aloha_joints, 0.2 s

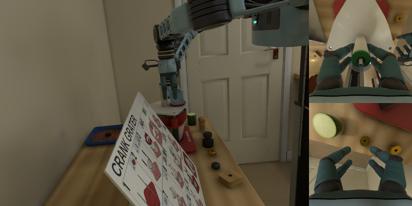R joints 84 53 -123 100 -103 54 -144, 422 -267 54, 0 0 -100, 96 30 0, 42, tips 19 -29 131, 19 29 131, -19 29 131, -19 -29 131. L joints 83 4 -96 80 -95 82 -13, 442 -60 196, 0 0 -100, 1 -100 0, 20, tips 18 18 131, 19 -18 131, -19 -29 130, -19 30 131. Torso joints 808. Base. Camera 480 814 414, 2 -96 -27, -99 0 -10
[1.457, 0.070, -1.684, 1.398, -1.666, 1.434, -0.222, 0.18, 0.018, 0.018, 0.131, 0.019, -0.018, 0.131, -0.019, -0.029, 0.130, -0.019, 0.030, 0.131, 1.460, 0.922, -2.143, 1.750, -1.790, 0.942, -2.522, 0.37, 0.019, -0.029, 0.131, 0.019, 0.029, 0.131, -0.019, 0.029, 0.131, -0.019, -0.029, 0.131, 0.808, 0.000, 0.000, 0.000]

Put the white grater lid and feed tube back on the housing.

[1.446, 0.069, -1.692, 1.393, -1.675, 1.423, -0.223, 0.04, 0.019, 0.001, 0.124, 0.020, 0.011, 0.116, -0.018, 0.003, 0.118, -0.018, -0.002, 0.118, 1.461, 0.924, -2.143, 1.753, -1.791, 0.943, -2.520, 0.38, 0.019, -0.029, 0.131, 0.019, 0.029, 0.131, -0.019, 0.029, 0.131, -0.019, -0.029, 0.131, 0.808, 0.000, 0.000, 0.000]
